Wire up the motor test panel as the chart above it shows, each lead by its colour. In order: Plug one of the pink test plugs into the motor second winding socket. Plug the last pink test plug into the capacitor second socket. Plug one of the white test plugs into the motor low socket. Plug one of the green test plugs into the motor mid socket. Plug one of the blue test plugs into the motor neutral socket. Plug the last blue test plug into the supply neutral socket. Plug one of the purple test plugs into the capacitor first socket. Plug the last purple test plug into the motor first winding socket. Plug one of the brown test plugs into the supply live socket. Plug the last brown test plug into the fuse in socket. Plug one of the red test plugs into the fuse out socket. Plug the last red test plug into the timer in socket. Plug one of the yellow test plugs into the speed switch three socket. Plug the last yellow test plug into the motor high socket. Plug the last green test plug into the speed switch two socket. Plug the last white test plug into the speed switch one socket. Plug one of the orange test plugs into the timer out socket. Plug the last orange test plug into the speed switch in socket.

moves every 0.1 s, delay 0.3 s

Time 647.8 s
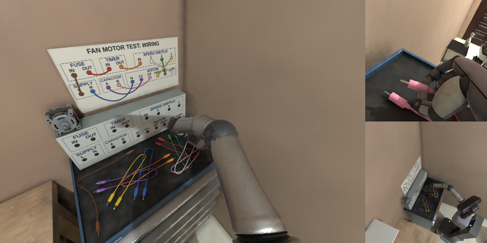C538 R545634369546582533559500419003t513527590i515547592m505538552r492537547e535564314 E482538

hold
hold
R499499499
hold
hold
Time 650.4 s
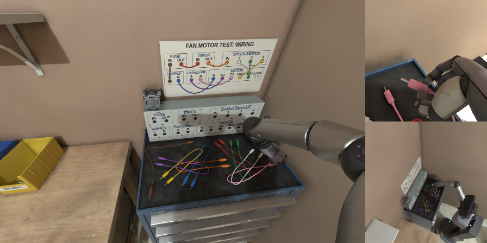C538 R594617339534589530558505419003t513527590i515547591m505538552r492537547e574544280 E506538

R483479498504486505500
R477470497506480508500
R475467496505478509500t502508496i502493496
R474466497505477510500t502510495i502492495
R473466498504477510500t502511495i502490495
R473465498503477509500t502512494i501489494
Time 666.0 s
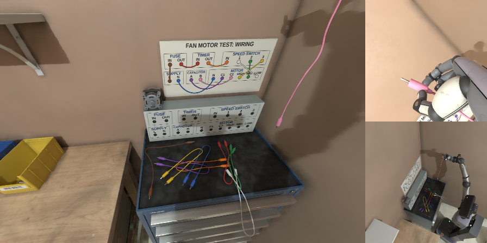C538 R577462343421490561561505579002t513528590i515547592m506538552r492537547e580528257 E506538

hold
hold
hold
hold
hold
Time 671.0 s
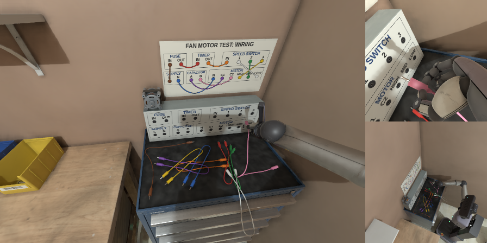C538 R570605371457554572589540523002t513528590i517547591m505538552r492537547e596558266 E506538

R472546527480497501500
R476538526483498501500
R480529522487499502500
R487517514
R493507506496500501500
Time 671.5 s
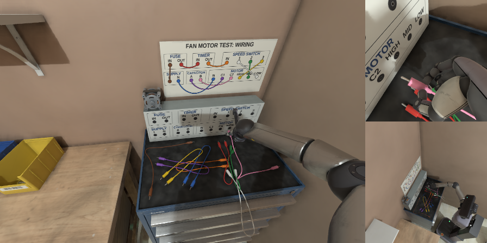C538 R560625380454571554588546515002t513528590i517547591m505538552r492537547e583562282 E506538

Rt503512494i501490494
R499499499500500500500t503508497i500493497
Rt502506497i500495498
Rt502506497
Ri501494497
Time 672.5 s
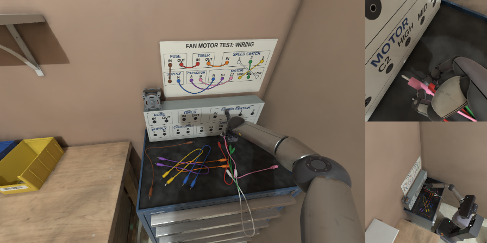C538 R556632385452574547587549511002t515528590i515547592m506538552r492537547e573569290 E506538

hold
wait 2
R510492494502503496500
R522486490503506493500
R537480487504508490500
R547479488505508489500
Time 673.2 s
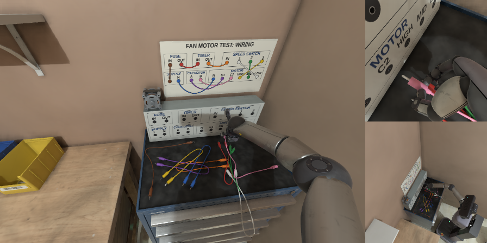C538 R556631385452574547587548511002t515528590i515547592m506538552r492537547e573569290 E506538

R556481493505507490500
R561484497504506491500
R564487502503503494500t499506497i501494496
R564491504503499495500
R556497503502492497500
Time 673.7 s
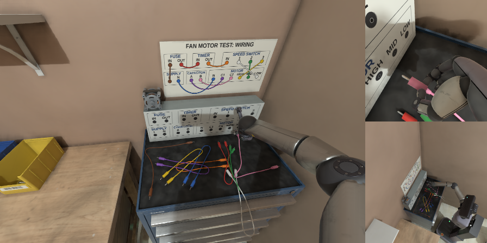C538 R575624382468577556593536505002t515528590i515547592m505538552r492537547e580563285 E506538

R544502501501486497500
R525506497500481498500
R505509495499478499500
R485511493498477500500
R469512492497478501500
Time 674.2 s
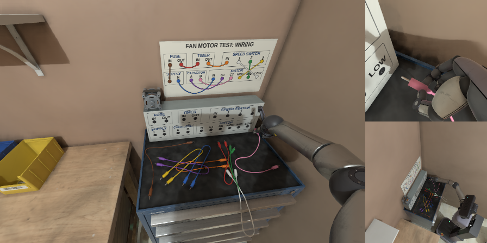C538 R598623382468577555594530513002t513528590i515547592m506538552r492537547e585566281 E506538

R454511492496483503500
R442510493495489505500
R435508496494498507500
R433506500494505508500
R437505505494512508500
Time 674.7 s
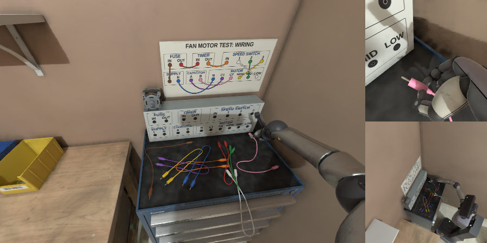C538 R586628379451578539585534540002t513528590i515547592m506538552r492537547e589569279 E506538

R444504510495517507500
R454503513496520506500
R464502513498520505500
R477501509499514503500t502508497i502493496
Rt502509496i502491495
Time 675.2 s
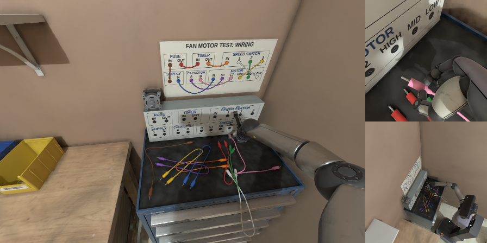C538 R563631381448576540586545526002t513528590i515547592m506538552r492537547e581567285 E506538

Rt501506497i501494497
hold
hold
hold
hold
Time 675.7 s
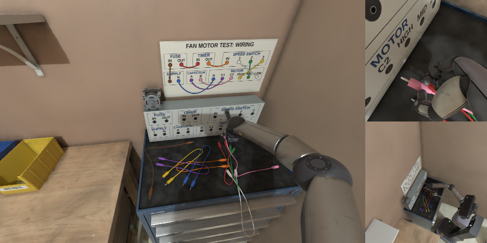C538 R556631385452575546587548511002t513528590i516547591m505538552r492537547e573568290 E506538

hold
R498503504502507500500
R496507510503512500500
R495507513503511500500
R495504513
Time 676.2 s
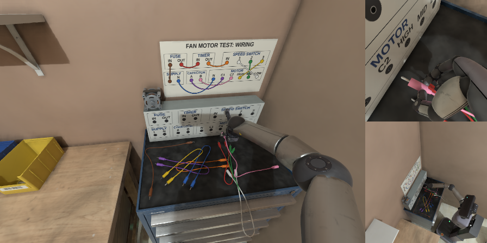C538 R556631385452575547587548511002t513528590i516547591m505538552r492537547e573568290 E506538

R497501509501503500500
R498499506
R499499503
R498499502
R499498501
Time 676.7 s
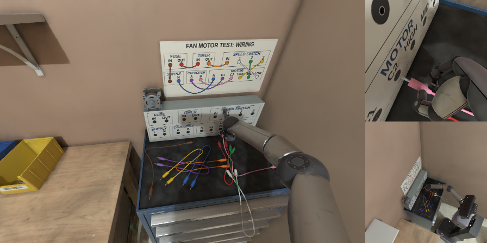C538 R555634390458573554588548503002t513528590i516547591m506538552r492537547e566571294 E506538

R498497501
R499496500
R498496500
R499496499
R498496500
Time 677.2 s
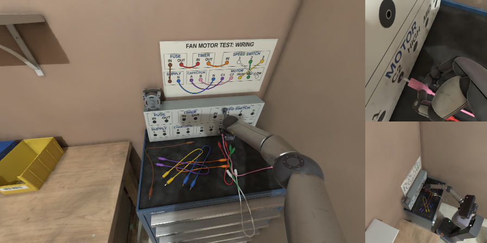C538 R555633391458573554588548503002t513528590i516547591m506538552r492537547e565572294 E506538

R498496500
R498496500
R498497500
R498498501t501507497
Rt502509496i502492496
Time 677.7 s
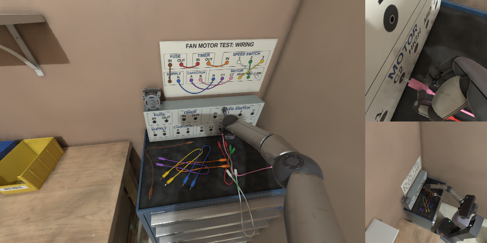C538 R555633392458573554588548503002t513528590i516547591m506538552r492537547e565572295 E506538

Rt501507497i501493497
Ri501494497
Rt501508497i500493496
Rt501506498i501494497
hold
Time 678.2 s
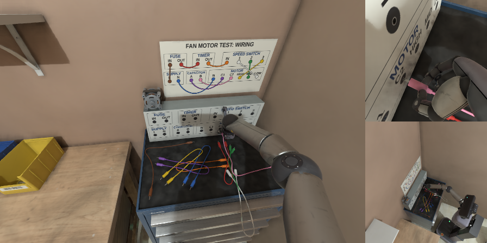C538 R555632392458573554588548502002t514528590i516547592m505538552r492537547e564572295 E506538

R500499500t501506497
R502499500
R502499500t501507497i501493497
Rt502508496i502492495
R500499501t501507497i501493496
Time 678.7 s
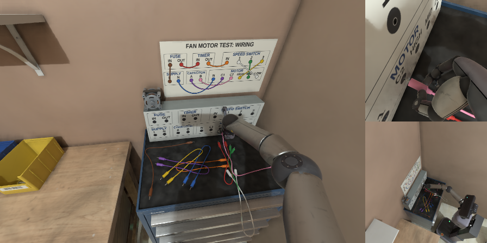C538 R555632392458573554588548503002t514528590i515547592m506538552r492537547e564572295 E506538

hold
R499499502502501498500t502509496i501492496
R498499502503501494500t503510495i502491495
R498498503505502490500t503511495i502490494
R497497503506502487500t503512494i502488493
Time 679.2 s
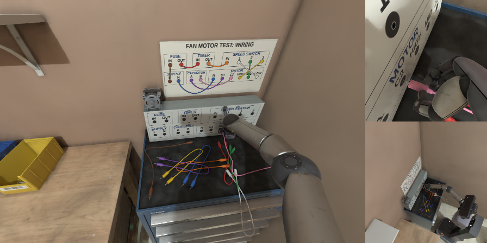C538 R556632392458573554588548503002t513528590i515547592m506538552r492537547e564572295 E506538

R497497503507502485500t503514493i501487492
R496498504508501484500t504514493
R496498504508501483500
R496498503507501483500i501486491
R497498503505501483500
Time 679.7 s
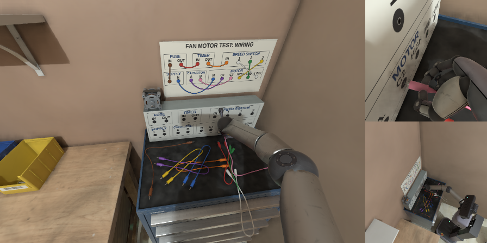C538 R556632393471574560594534503002t512528590i517547592m506538552r492537547e562570296 E506538

R497498503503500483500
R497499503502500486500
R498499503501500491500
hold
hold
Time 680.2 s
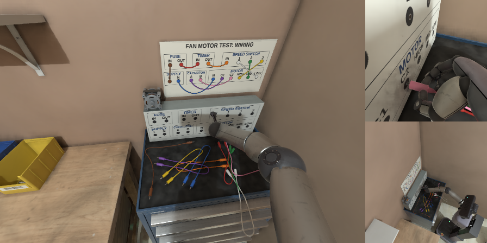C538 R556632394490575566599510504002t512528590i516547592m506538552r492537547e556569298 E506538

R498499502
hold
hold
R498499504499500505500t505516492i503484490
R498499506499500510500t505518490i503483488
R498499506498500516500
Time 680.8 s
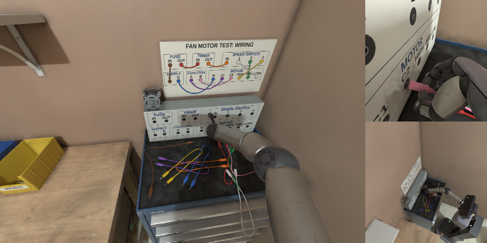C538 R556632395494575566600505504002t512528590i516547592m505538552r492537547e554570298 E506538

R498499506498499519500i504482488
R498499507497499520500
R497499507497499521500
R497499507497500521500
R497499507498500518500
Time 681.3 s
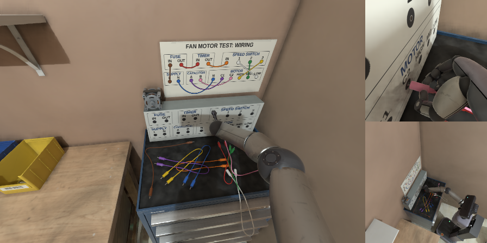C538 R556632396481574564597522504001t511529590i515547592m505538552r492537547e558571298 E506538

R498500506500500506500
R497499504502499493500
R497499505503500483500
R497499505503500478500
R497499505503500477500
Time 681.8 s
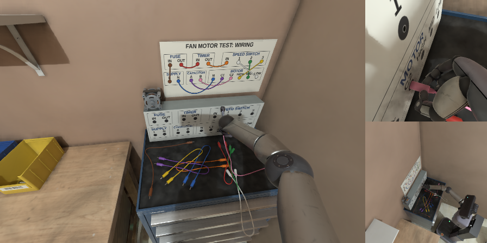C538 R555631396465570562590543502001t511529590i515547592m505538552r492537547e561573297 E506538

R497499506503500478500
R497499506503499484500
hold
hold
hold
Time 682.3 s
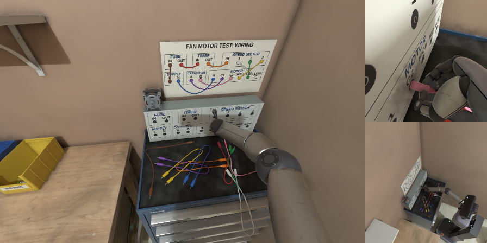C538 R556632397485575565598517503001t511529590i515548592m505538552r492537547e555572299 E506538

R498499506500500499500
hold
hold
hold
R499499500t506516491i504484488m500499501r500499500
